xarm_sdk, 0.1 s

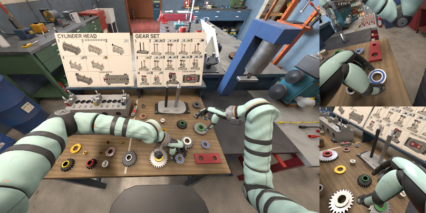R 405 -202 134, -17 47 -86, 94 34 0, 37, tips 13 5 105, 12 73 105, 5 37 62. L 283 -96 36, -47 -18 -87, -35 94 -1, 20, tips 13 -17 104, 12 -62 105, 5 -37 53. Base. Head -1 41. Camera 141 -3 549, 66 -2 -75, -2 -100 0
right.set_servo_cartesian([405.2, -202.2, 134.2, 180.0, -30.2, 110.0])
right.set_gripper_position(393)
right.move_thumb(12.7, 5.2, 104.5)
right.move_index(12.4, 73.3, 104.9)
right.move_middle(5.1, 36.7, 62.2)
left.set_servo_cartesian([283.3, -96.0, 35.8, -179.5, -30.1, -159.8])
left.set_gripper_position(212)
left.move_thumb(12.6, -17.0, 104.3)
left.move_index(12.1, -62.5, 105.0)
left.move_middle(5.3, -36.8, 53.4)
base.move(0.0, 0.0, 0.0)
head.move(-1.3, 41.3)

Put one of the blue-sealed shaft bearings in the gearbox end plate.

right.set_servo_cartesian([405.1, -202.1, 134.2, 180.0, -30.2, 110.0])
right.set_gripper_position(394)
right.move_thumb(12.4, 5.0, 104.4)
right.move_index(12.4, 73.5, 104.9)
right.move_middle(5.1, 36.7, 62.3)
left.set_servo_cartesian([306.4, -92.5, 62.4, -179.6, -30.1, -154.1])
left.set_gripper_position(58)
left.move_thumb(13.8, -37.5, 99.2)
left.move_index(14.8, -42.5, 100.1)
left.move_middle(5.3, -36.8, 53.1)
base.move(0.1, 0.1, 0.0)
